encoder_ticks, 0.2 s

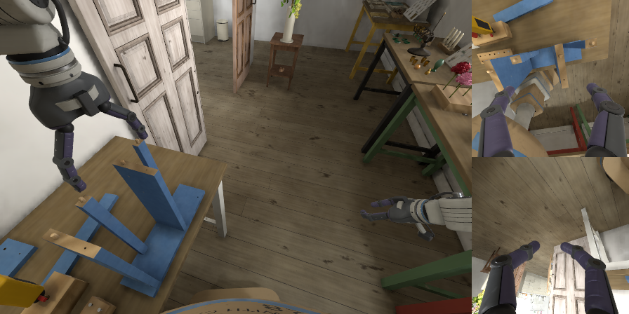R joints 26 81 -63 102 -25 -10 -22, 371 -461 84, 48 17 -86, -46 88 -9, 34, tips 0 -26 146, 0 25 146. L joints 143 26 -117 112 -71 43 -36, 334 210 416, 0 0 -100, 88 -48 0, 122, tips 0 69 146, 0 -69 147. Torso joints 607. Base. Camera 94 -5 674, 66 -2 -75, -4 -100 0
2348,2964,1337,3203,1767,1929,1794,34,0,-26,146,0,25,146,3679,2340,720,3326,1242,2537,1637,122,0,69,146,0,-69,147,607,0,0,2048

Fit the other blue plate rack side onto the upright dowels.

2349,2964,1337,3205,1766,1927,1794,34,0,-26,146,0,25,147,3671,2384,714,3309,1226,2525,1724,121,0,69,146,0,-68,147,607,0,0,2048
